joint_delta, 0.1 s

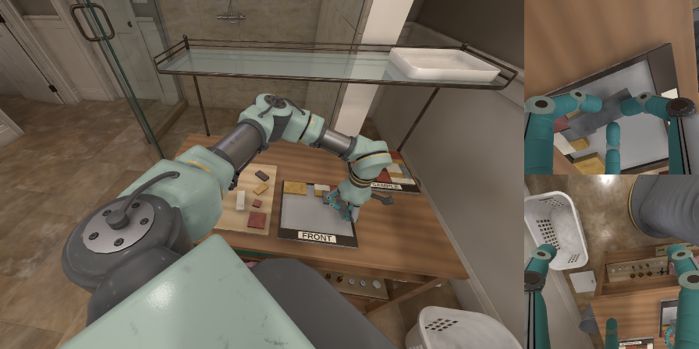R joints 91 59 -77 131 -124 125 119, 367 -265 234, 0 0 -100, 0 100 0, 142, tips 0 -82 147, 71 41 147, -71 41 147. L joints 86 28 -106 86 -116 86 -100, 538 145 55, -2 -1 -100, -69 -72 3, 28, tips 0 20 131, 21 -9 133, -21 -10 132. Torso joints 326. Base. Head 47 46. Camera 81 58 622, 47 51 -72, 73 -68 0

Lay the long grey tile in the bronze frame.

R500500500500500500500500 L492475494479504486442485t500501500i494501497m506501497 B500500500
